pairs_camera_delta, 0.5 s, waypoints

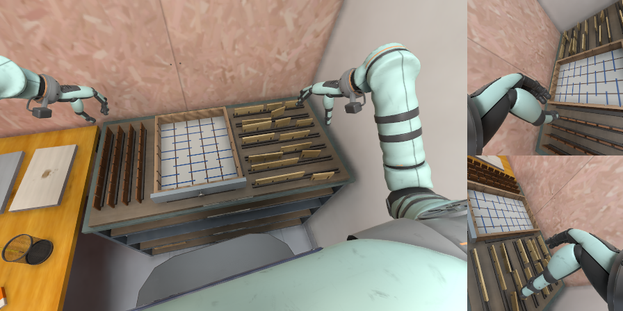R 222 -121 573, 0 55 84, -65 -63 42, 81, tips 13 -10 103, 18 89 104, 3 90 105. L -382 -114 579, 0 55 84, -56 69 -45, 24, tips 13 -21 105, 18 -58 105, 3 -58 105. Base. Camera 791, 1 -55 -84

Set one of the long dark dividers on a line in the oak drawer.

R: position x=+2 y=+0 z=+0 rotation rx=+0.1 ry=-0.1 rz=+0.1 | L: position x=+2 y=+0 z=-1 rotation rx=+0.1 ry=-0.2 rz=+0.1 grip=-1 thumb thumb_x=+0 thumb_y=+1 thumb_z=+0 index index_x=+0 index_y=+1 index_z=+0 middle middle_x=+0 middle_y=+1 middle_z=+0 | base forward=+31 left=+41 turn_left=-5.0
